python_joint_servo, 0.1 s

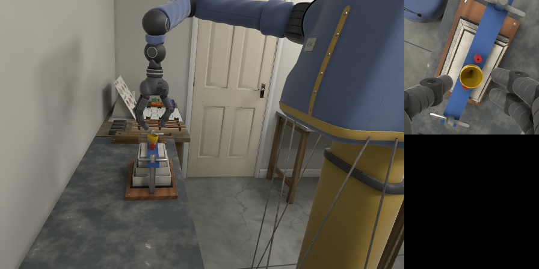R joints 103 48 -114 121 -72 0 144, 631 -254 249, -1 1 -100, 95 31 -1, 50, tips 0 -37 177, 15 35 179, -15 36 179. Torso joints 898. Camera 671 725 551, -22 -92 -33, -97 20 9
arm.servo_j([1.791, 0.832, -1.996, 2.117, -1.265, 0.004, 2.511])
arm.gripper.move(0.050)
arm.move_thumb(0.000, -0.037, 0.177)
arm.move_index(0.015, 0.035, 0.179)
arm.move_middle(-0.015, 0.036, 0.179)
torso.move(0.898)

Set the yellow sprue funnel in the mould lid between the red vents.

arm.servo_j([1.851, 0.782, -1.950, 2.152, -1.313, 0.077, 2.644])
arm.move_index(0.015, 0.035, 0.178)
torso.move(0.897)
